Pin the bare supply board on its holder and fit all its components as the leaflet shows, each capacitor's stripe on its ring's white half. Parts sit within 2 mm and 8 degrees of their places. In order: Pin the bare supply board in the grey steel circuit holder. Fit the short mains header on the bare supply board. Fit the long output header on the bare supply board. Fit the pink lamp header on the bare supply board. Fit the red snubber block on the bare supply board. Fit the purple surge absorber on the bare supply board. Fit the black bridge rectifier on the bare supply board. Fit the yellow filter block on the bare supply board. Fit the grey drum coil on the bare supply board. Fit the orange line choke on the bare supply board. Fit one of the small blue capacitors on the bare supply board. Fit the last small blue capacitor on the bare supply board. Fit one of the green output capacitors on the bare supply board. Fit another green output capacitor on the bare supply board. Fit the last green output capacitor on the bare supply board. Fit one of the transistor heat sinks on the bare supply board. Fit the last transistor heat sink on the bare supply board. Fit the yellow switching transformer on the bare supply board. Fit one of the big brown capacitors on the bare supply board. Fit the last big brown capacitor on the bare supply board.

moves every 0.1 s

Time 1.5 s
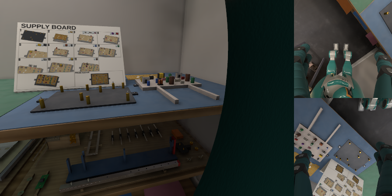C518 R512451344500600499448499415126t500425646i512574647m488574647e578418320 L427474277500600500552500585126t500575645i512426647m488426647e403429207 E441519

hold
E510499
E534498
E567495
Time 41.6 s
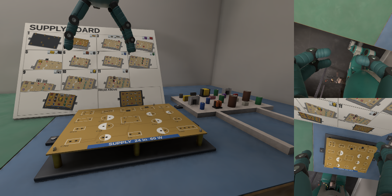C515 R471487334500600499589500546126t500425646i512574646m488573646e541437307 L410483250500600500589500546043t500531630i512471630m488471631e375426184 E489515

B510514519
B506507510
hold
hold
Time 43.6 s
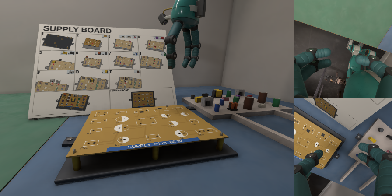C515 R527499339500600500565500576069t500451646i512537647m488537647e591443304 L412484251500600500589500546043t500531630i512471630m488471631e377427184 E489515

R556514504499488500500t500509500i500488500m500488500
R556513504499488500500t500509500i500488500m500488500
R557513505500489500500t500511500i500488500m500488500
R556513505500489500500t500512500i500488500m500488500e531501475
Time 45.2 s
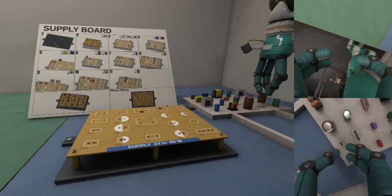C515 R589517344500600499527501596012t500485645i512514646m488514646e624449278 L412484251500600500589500546043t500531630i512471630m488471631e377427185 E489515

R499504498t500499501
R499510496501500500500
R500515497
R501517499
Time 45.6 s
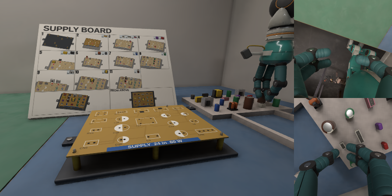C515 R589521343500600500527500596013t500484646i512514646m488515646e624450278 L412484251500600500589500546043t500531630i512471630m488471631e377427185 E489515

R500516500
R500513500
R500508499
R500502500
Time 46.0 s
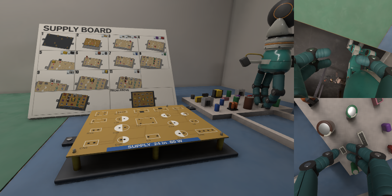C515 R589527342500600500527500596013t500484646i512514646m488515646e624451278 L412484251500600500589500546043t500531630i512471630m488471631e377427185 E489515

hold
hold
Rt500505500i500496500m500496500
R500500500
Rt500506500i500496500m500495500
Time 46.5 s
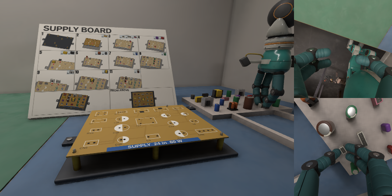C515 R589527343500600500527500596007t500488646i512512646m488512646e624451278 L412484251500600500589500546043t500531630i512471630m488471631e377427185 E489515

Rt500505500i500495500m500495500
Rt500501500i500498500m500495500
Ri500501500m500495500
Rt500503499i500498499m500499500
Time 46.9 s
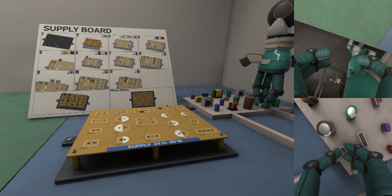C515 R589527343500600500527500596003t500489646i512511647m488506647e624451278 L412484251500600500589500546043t500531630i512471630m488471631e377427185 E489515

Rt500506498i500496499m500499499
R500499500
R500491500i500495498
R499481500t500503499i500494498
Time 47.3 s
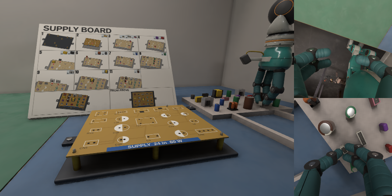C515 R589524343500600500527500596001t500491646i512511647m488506646e624451278 L412484251500600500589500546043t500531630i512471630m488471631e377427185 E489515

R493473496
R483471491i500495499e499489497
R468480484
R455492478
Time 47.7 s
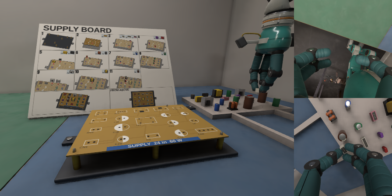C515 R578514337500600501527499596001t500491646i512511648m488506646e624447277 L412484251500600500589500546043t500531630i512471630m488471631e377427185 E489515

R449499475
R448500475
R448500475i500494498
R448499475e481499522
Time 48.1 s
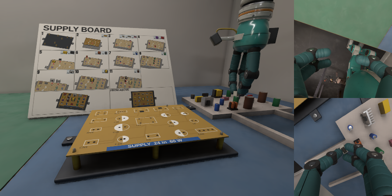C515 R556513326500600501527499596001t500491646i512511648m488506646e619448284 L412483251500600500589500546043t500531630i512471630m488471631e377427185 E489515

R448499475e477497524
R447500475
R448500475
R448499475
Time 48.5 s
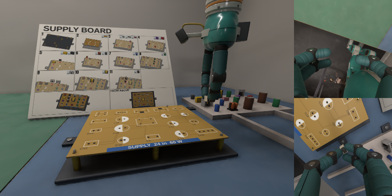C515 R533514314501600500527499596001t500491646i512511648m488506646e607448296 L412484251500600500589500546043t500531630i512471630m488471631e377427185 E489515

R448499474
R448500474e455500525
R447500474e451498523
R448499474e448497519
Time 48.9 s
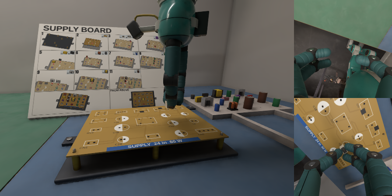C515 R509513303501600500527499596001t500491646i512511648m488506646e587448307 L412484251500600500589500546043t500531630i512471630m488471631e377427185 E489515

R448499474500501501500e446498515
R448499475e445500511
R451500476499500501500e446500506
R457502478
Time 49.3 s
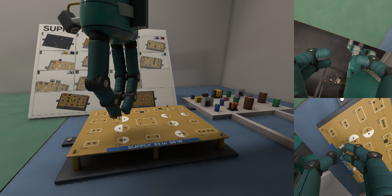C515 R487513292500600500527500596001t500491646i512511648m488506646e562447312 L412484251500600500589500546043t500531630i512471630m488471631e377427185 E489515

R470508485
R484511492
R493508497
hold
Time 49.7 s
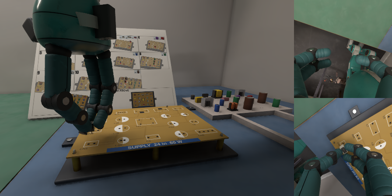C515 R481517288500600500527500596001t500491646i512511648m488506646e552450312 L412484251500600500589500546043t500531630i512471630m488471631e377427185 E489515

hold
hold
R501502501
R501505501500499500500
R501509501
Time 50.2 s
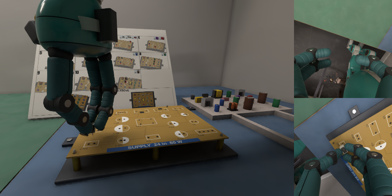C515 R481517289500600500527500596001t500491646i512511648m488506646e552450312 L412484251500600500589500546043t500531630i512471630m488471631e377427185 E489515

R500511500
R500510500
R500508500
hold
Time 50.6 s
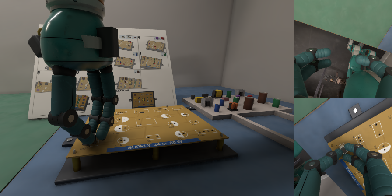C515 R481522289500600500526500596001t500491646i512511648m488506646e552453313 L412484251500600500589500546043t500531630i512471630m488471631e377427185 E489515

hold
hold
Rt500502499i500496498
Rt500501500i500499499
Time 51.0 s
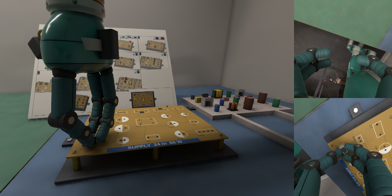C515 R481522289500600500526500596001t500490646i512511647m488506646e552453313 L412484251500600500589500546043t500531630i512471630m488471631e377427185 E489515

Rt500499500i500501500m500501500
Rt500498500i500502500m500503500
Rt500496500i500503500m500504500
Rt500496500i500505500m500505500
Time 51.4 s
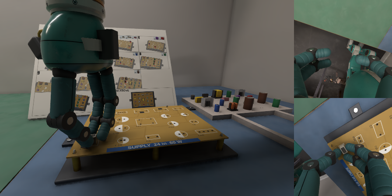C515 R481522289500600500526500596006t500488646i512513647m488509646e552453313 L412484251500600500589500546043t500531630i512471630m488471631e377427185 E489515

Rt500494500m500507501
Rm500506501
Ri500501499
Ri500500499m500503500
R500499500
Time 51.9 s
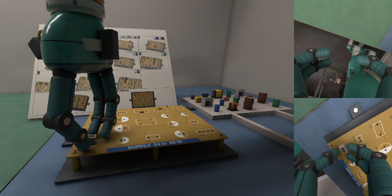C515 R481522289500600500526500596016t500483646i512517647m488515646e552453313 L412484251500600500589500546043t500531630i512471630m488471631e377427185 E489515

R501491501m500501500
R505484503
R519484511501498500500
R533488520500495500500
